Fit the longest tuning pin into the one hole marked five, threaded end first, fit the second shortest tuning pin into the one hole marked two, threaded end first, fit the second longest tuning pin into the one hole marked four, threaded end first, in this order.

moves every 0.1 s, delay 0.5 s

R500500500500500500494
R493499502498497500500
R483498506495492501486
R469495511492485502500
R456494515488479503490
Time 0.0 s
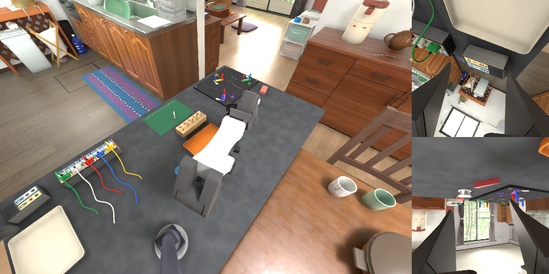C553 R544630375522556580402514517075 L355633262483573566425533443075

R444494517485475502500
R438494519484472501490
R435494519484470500500
R435495519484469498493
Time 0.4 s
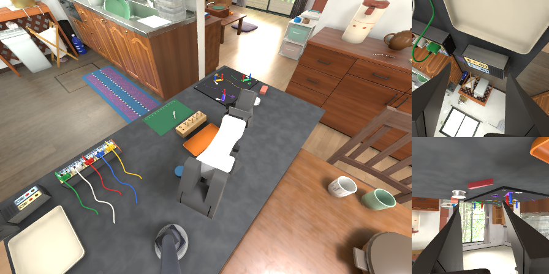C553 R538630377513560579401514507057 L355633262483573566425533444075

R434495518484468497500
R435496515484469497497
R444495511487473497500
R456496508489479498500
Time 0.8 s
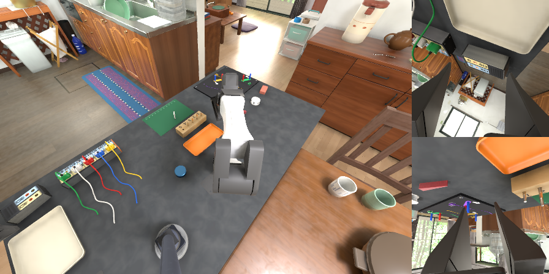C553 R516629384487575565405509470037 L355633262483573566425533443075

R471499507493485499500
R481502506496490500497
R490507503498494500500
R496510498497497499500
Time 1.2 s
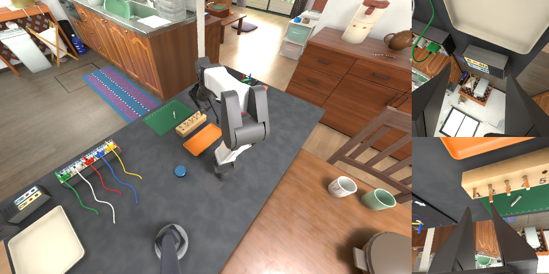C553 R492628390470586541423504436027 L355633262483573566425533443075

R498510497
R498508497498498500500
hold
hold
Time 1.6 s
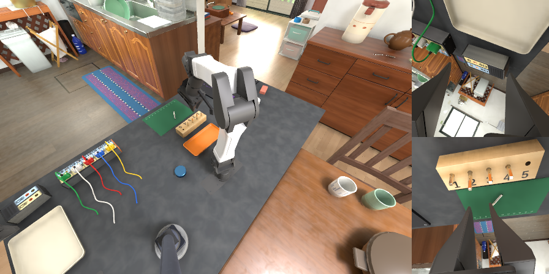C553 R485628393467589532432501426024 L355633262483573566425533444075

R500505498499499500500
R505502502501501503500
R510499505503504506500
R512500506504505507500
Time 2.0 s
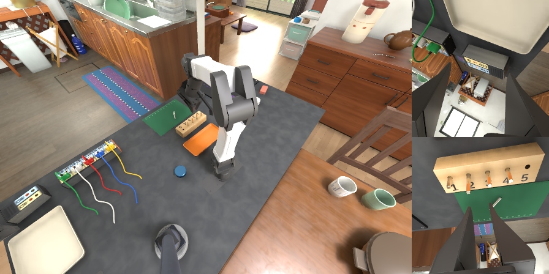C553 R485630392467589531433500426024 L355633262483573566425533444075

R509504505503504506500
R504510503
R501513501500500502500
R500510500
R500507501
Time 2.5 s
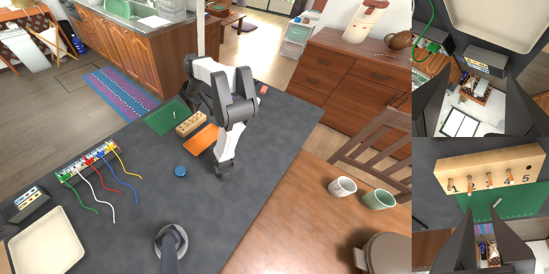C553 R487630394465588533430499428024 L355633262483573566425533443075

R501506501499500500500
hold
hold
hold
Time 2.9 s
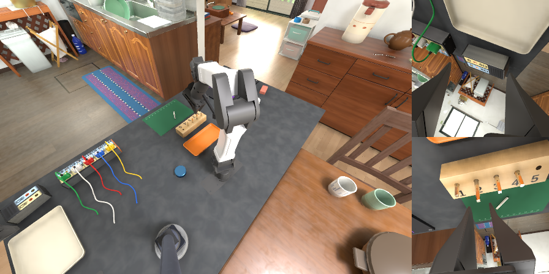C553 R489633395462586535429497430024 L355633262483573566425533444075

R499510500499500500493
R497516501499500499492
R497519500
R498516500
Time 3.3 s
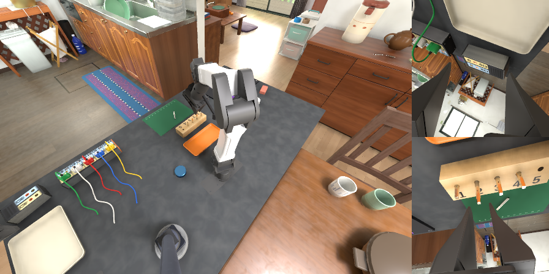C553 R489634395462586535429497430024 L355633262483573566425533443075

R499512499
R500510498
hold
hold
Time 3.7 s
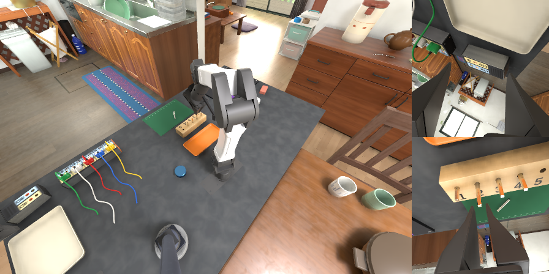C553 R488637395463586535429497430016 L355633262483573566425533444075

hold
R500504499499500499484
hold
hold
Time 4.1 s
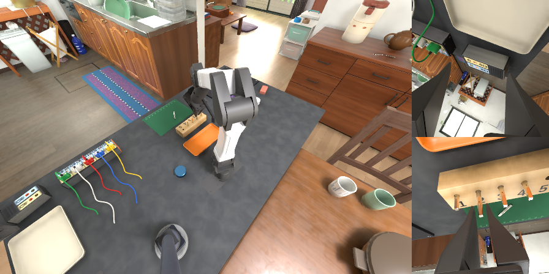C553 R488640395463586535429497430016 L355633262483573566425533443075

hold
R499497499499500500500
R499485500501500500500
R499474501
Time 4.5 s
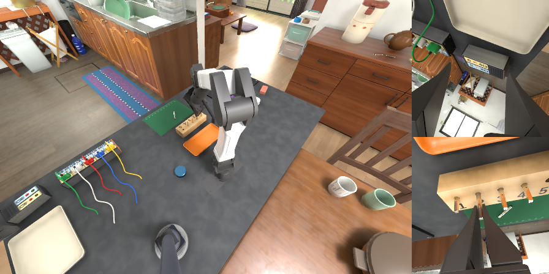C553 R488640395463586535429498430005 L355633262483573566425533444075

R500467501
R498461498
R494455493502500501500
R484460484
R471477472501500501500
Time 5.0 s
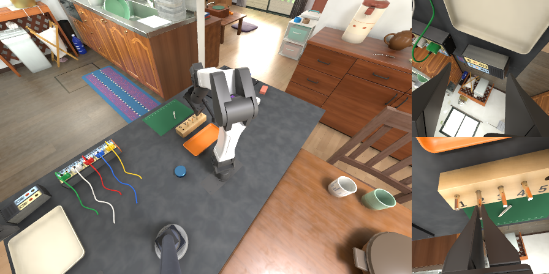C553 R488638395463586535429497430005 L355633262483573566425533443075

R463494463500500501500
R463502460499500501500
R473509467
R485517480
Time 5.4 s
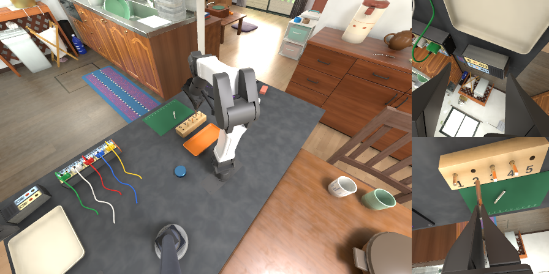C553 R487625394462586535429497430005 L355633262483573566425533443075

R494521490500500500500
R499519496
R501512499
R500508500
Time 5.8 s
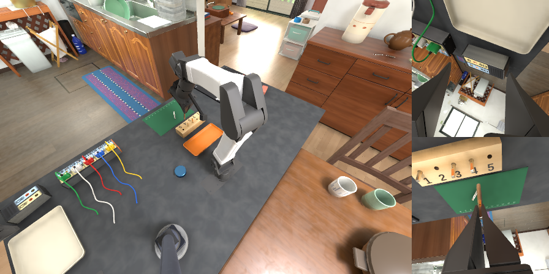C553 R472623379461586533429495430005 L355633262483573566425533443075

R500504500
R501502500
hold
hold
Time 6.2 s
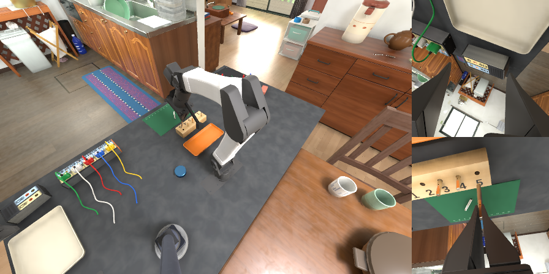C553 R471630377461586532429494430005 L355633262483573566425533444075

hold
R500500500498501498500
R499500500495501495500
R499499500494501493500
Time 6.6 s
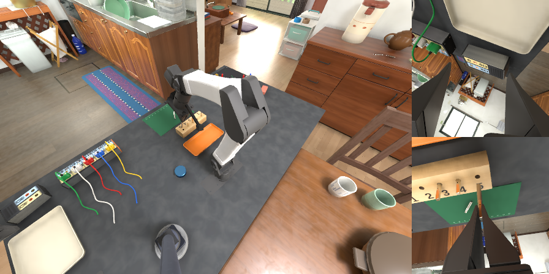C553 R471631376461586533429494430005 L355633262483573566425533443075

R498498501495501494500
R499498501496501495500
R499500501496500496500
R499504500
R499507499499500498500
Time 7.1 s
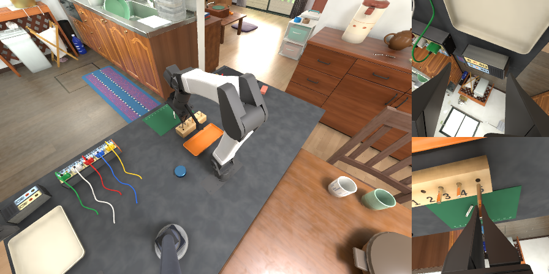C553 R471632376466590528428494430005 L355633262483573566425533444075

R499506500
R500506499
hold
hold
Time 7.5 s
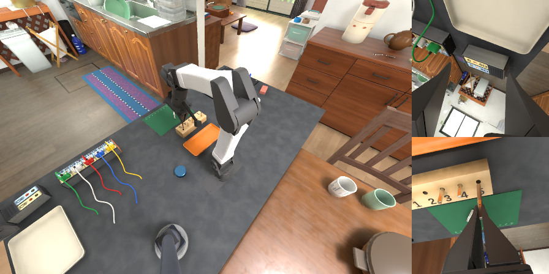C553 R471633376470592524428494431005 L355633262483573566425533443075

R501504499500501500500
R501505500501501500500
R500509500
R500510501500501499500
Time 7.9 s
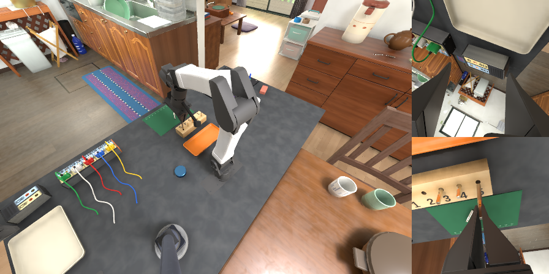C553 R471633376470592524428495431005 L355633262483573566425533443075

R500510501
R500509500
hold
hold
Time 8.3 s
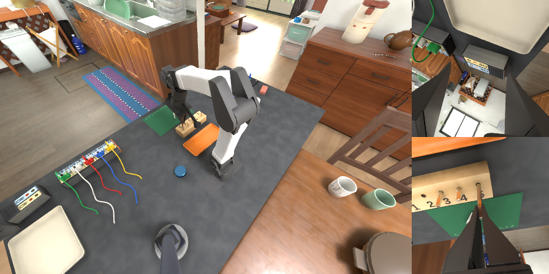C553 R471635376470592525428495431005 L355633262483573566425533443075

hold
R500509500500500499509
R501514499500499499500
R501515499
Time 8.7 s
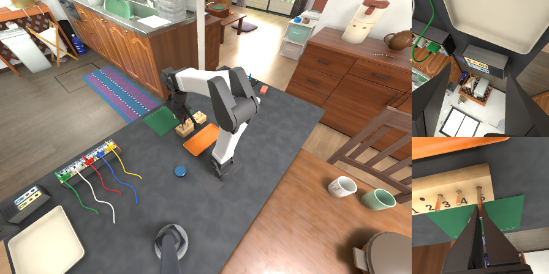C553 R471637376470592525428495431005 L355633262483573566425533443075

R501513500
R501510499
R501508499
R501507499
hold
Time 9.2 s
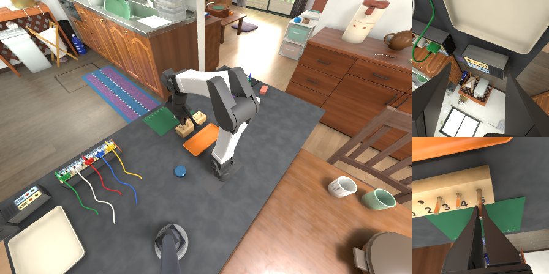C553 R471638376470592525428495431005 L355633262483573566425533443075

hold
R502507498499499498513
hold
hold
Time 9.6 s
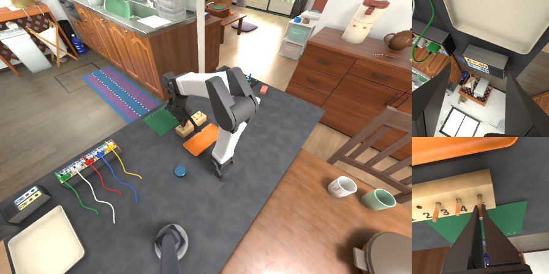C553 R471641376470592525428495431005 L355633262483573566425533443075

hold
R502497499500500500500
R503480502502500502500
R508474506504500505503
R515479515508500508500
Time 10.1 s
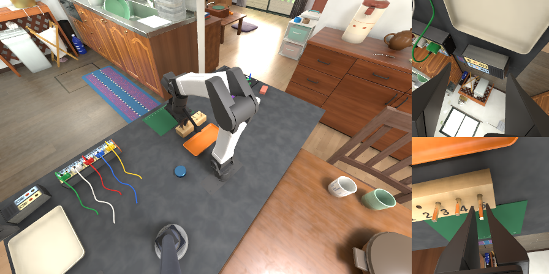C553 R471641376470592525428495431018 L355633262483573566425533443075

R517492518509500509500
R513503513507499506500
R507510505503499503500
R503512501500500501500
R501509499499500500500
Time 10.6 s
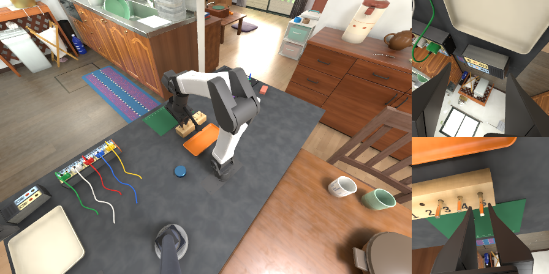C553 R473636377468591526428494431021 L355633262483573566425533443075

R500506500
R501504500
hold
hold
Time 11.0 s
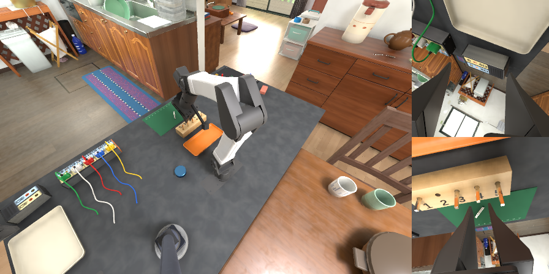C553 R477636382462586533429495430021 L355633262483573566425533444075

R499510501498501501496
R498515503498501501494
R498517503
R499514501498501500500
R500511500
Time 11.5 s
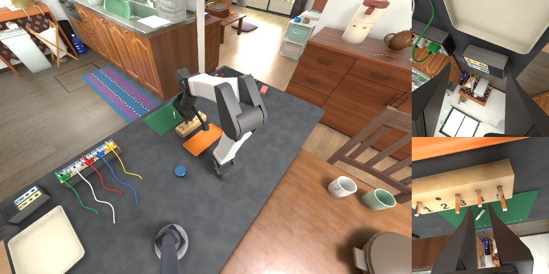C553 R478638382462586533428495430021 L355633262483573566425533443075

R500509499
hold
hold
hold
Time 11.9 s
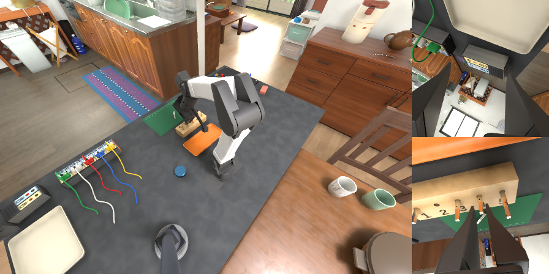C553 R477642383462587532428494431015 L355633262483573566425533443075

R500504499499500501485
hold
hold
hold
R500498500
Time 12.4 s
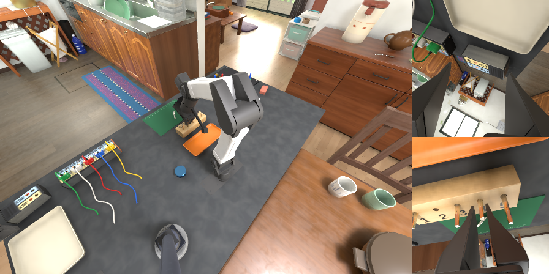C553 R477643383462587532428494431015 L355633262483573566425533443075

R499486501500500501500
R499474502501500501500
R499466502
R503463505
R509462510501499500500
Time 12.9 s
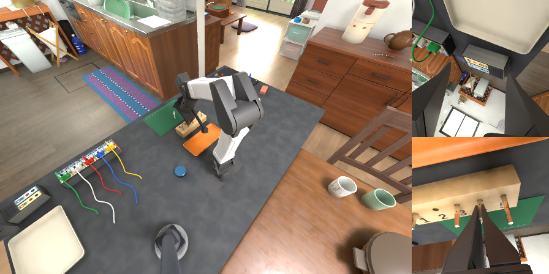C553 R477643383462587532428494431005 L355633262483573566425533443075

R519467520
R529479531502499499500
R529500531
R520518520
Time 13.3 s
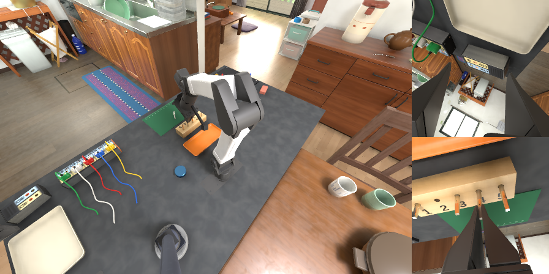C553 R477636383462587532428494431005 L355633262483573566425533443075

R509524509
R503522504
R500517501
R500513500
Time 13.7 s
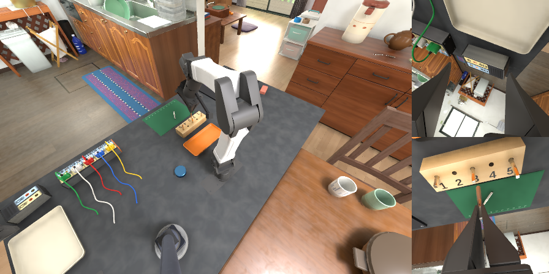C553 R483626390463586534428496431005 L355633262483573566425533443075

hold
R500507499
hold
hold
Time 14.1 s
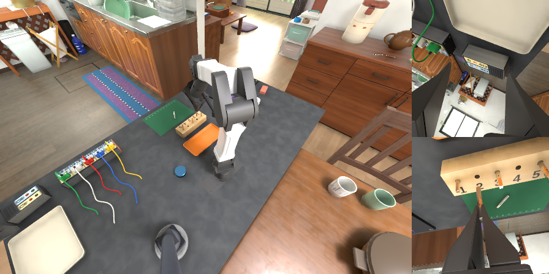C553 R489633396463587534428497431005 L355633262483573566425533443075

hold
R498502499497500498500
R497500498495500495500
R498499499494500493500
